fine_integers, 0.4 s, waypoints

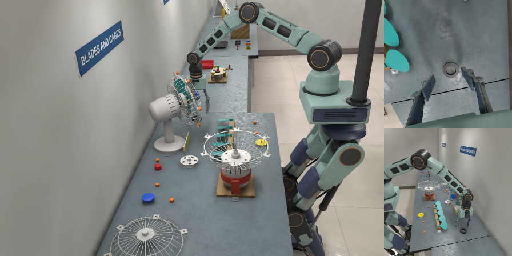R 581 -256 57, 0 0 -100, 100 0 0, 78. Base. Camera 376 1495 863, 12 -88 -46, -99 -11 -6
58081,-25563,5667,-22230,-22177,-63,7828,0,0,0

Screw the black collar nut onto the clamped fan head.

59090,-25423,3498,-22273,-22177,-63,7828,1,-1,0
